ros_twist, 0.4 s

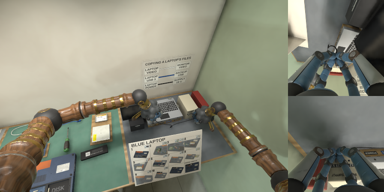R 704 -417 55, 36 9 -93, 50 82 28, 7, tips 0 -13 179, 13 0 179, 1 14 179, -13 -1 179. L 638 -78 189, 21 -36 -91, 28 91 -30, 8, tips 0 13 178, 12 0 177, 1 -15 178, -13 1 178. Base. Camera 115 -3 952, 68 0 -73, 0 -100 0

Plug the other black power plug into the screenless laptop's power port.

right_twist: {linear: {x: 0.005, y: 0.000, z: 0.001}, angular: {x: 0.00, y: 0.00, z: 0.00}}
right_gripper: {position: 0.004}
right_thumb: {thumb_x: 0.000, thumb_y: 0.000, thumb_z: 0.000}
right_index: {index_x: -0.003, index_y: -0.001, index_z: 0.000}
right_middle: {middle_x: -0.002, middle_y: -0.004, middle_z: -0.002}
right_ring: {ring_x: 0.001, ring_y: 0.002, ring_z: 0.003}
left_twist: {linear: {x: 0.000, y: 0.000, z: 0.000}, angular: {x: 0.00, y: 0.00, z: 0.00}}
left_gripper: {position: 0.000}
left_thumb: {thumb_x: 0.000, thumb_y: 0.000, thumb_z: 0.000}
left_index: {index_x: 0.000, index_y: 0.000, index_z: 0.000}
left_middle: {middle_x: 0.000, middle_y: 0.000, middle_z: 0.000}
left_ring: {ring_x: 0.000, ring_y: 0.000, ring_z: 0.000}
cmd_vel: {linear: {x: 0.000, y: 0.000}, angular: {z: 0.000}}
